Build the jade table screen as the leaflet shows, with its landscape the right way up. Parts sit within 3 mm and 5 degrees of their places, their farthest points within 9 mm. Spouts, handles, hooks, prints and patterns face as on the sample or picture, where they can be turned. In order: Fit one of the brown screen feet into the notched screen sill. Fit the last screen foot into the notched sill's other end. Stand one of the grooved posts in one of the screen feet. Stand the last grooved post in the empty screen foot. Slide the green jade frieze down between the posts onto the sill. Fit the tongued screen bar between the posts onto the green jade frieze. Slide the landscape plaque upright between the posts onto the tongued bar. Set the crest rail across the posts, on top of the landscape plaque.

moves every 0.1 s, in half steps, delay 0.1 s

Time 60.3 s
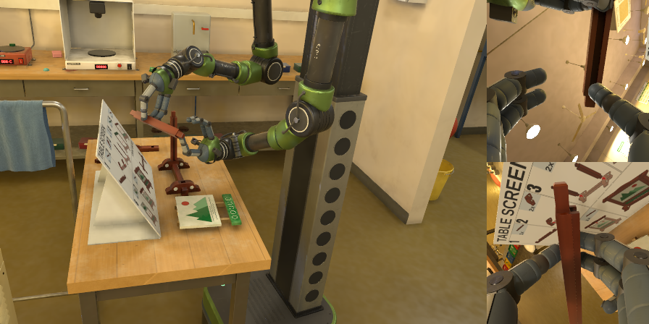C526 R439611532469579447540561568010t500487644i512515646m488514646e528592629 L469616531446429455458570442042t500530645i512471646m488471646e553594515

R515512514506496519500 L510438502466516471500
R523520520510494529500 L504438496466514471500
R527526524512492535500 L500436492465512473500
R532528527515492540500 L498436489465512473500
R532528527516492542500 L495436486465512473500
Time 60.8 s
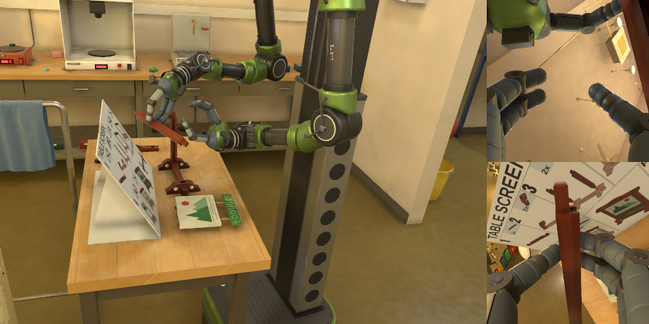C526 R442614536458576451527562574010t500487644i512514646m488514646e532590634 L469603531427435478466563430042t500530645i512471646m488471646e567593499

R532528527516492542500 L492438483465512473500
R531528526516492542500 L491440481465510473500
R531526526516494542500 L490442482463510474500
R533524524519494542500 L488442484463510474500
R533524524519494542500 L488444487465510475500
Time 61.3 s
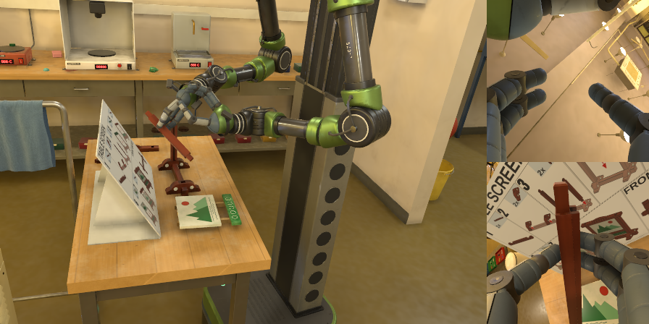C526 R448620542438565457503558582010t500487644i512514646m488514646e536585646 L467591528414449500471549418042t500530645i512471646m488471646e581587489

R531522523520494541500t500525487i500479490m500476488 L486446491465510475500
R530520521519494539500 L485452495463510477500
R530518519521494538500 L483458499463508477500
R529518517522496539500e457492539 L481466503467508481500e527490518
R530518516523496538500 L481472506473506484500
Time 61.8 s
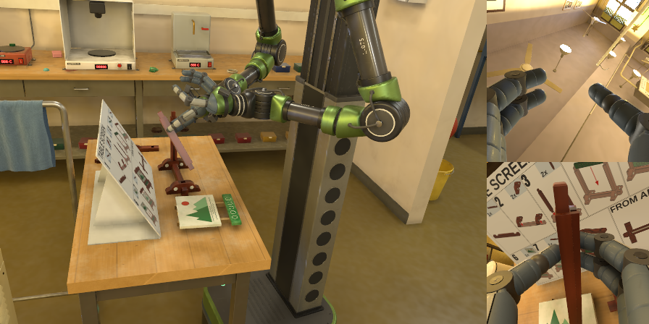C526 R454624546422550462484543589010t500487644i512514645m488514646e533581657 L464580527407468518472531409042t500530645i512471646m488471646e593582489

R527522516525496540500 L486484505481504490500
R527516516528496540500 L494488503490502495500
R528516510526498538500
R529514506528500537500
R530516503528500534500 L500500500
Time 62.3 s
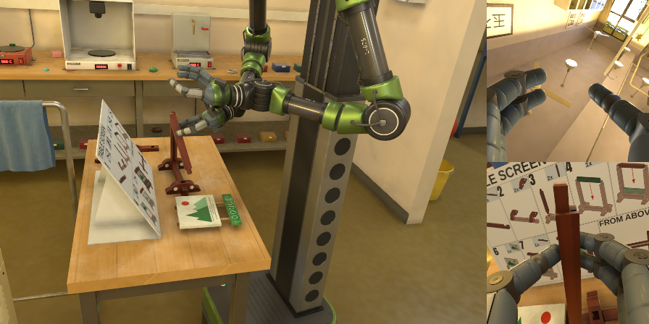C526 R460627549411533468473520594010t500487644i512514645m488514646e520580663 L462578528406476523472522407042t500530645i512471646m488471646e595582492

R528518502528500531500
R524526500523500522500
R517534501515500514500
R508528500507502507500
hold
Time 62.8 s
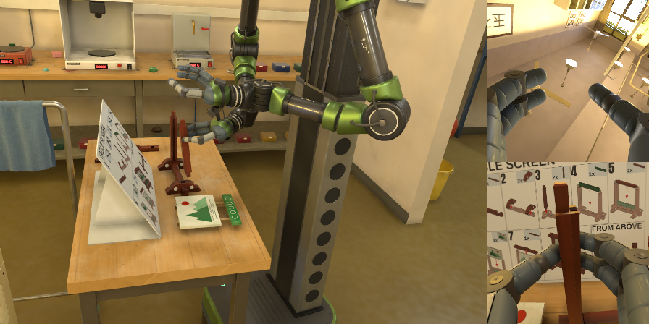C526 R465632550406521472471499596010t500487644i512514645m488514646e508583660 L461578528406475523472522407042t500530645i512471646m488471646e595582492

R503506500
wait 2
R500498500
hold
R500500500500500503500
R499504499500502508500
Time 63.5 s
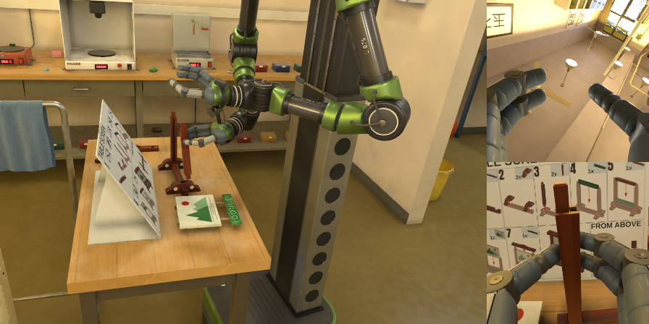C526 R465634550406520473472498596010t500487644i512514645m488514646e507583658 L461578528406475523472522407042t500530645i512471646m488471646e595582492

R499508496498504515500
R499510496496504517500
R500510497496504514500
hold
hold
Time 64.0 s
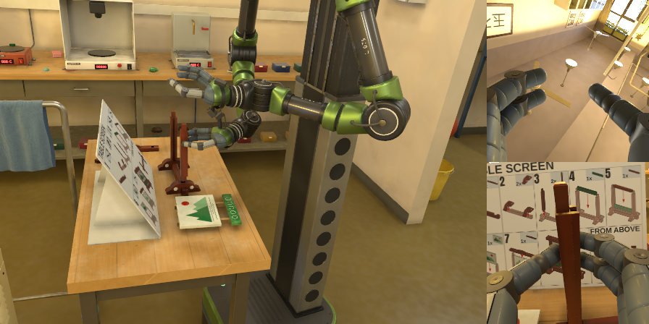C526 R465635549404511475474498597010t500487644i512514645m488514646e506585655 L461578528406475523472523407042t500530645i512471646m488471646e595582492

Rt500524488m500475488
hold
hold
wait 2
R497500500
hold
